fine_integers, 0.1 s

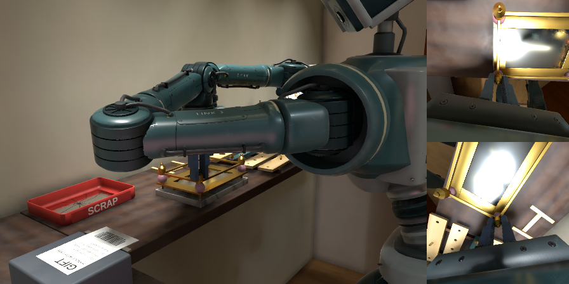R 464 19 922, 0 0 -100, 70 71 0, 16. L 346 189 924, 1 0 -100, -18 -98 0, 17. Base. Camera -194 821 1191, 60 -76 -23, -79 -62 -2
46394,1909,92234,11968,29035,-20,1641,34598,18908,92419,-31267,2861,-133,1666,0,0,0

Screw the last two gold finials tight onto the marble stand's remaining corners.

46438,1813,92086,17914,25798,-22,48,34598,18933,92328,-29962,9473,-123,0,-3,-9,-4
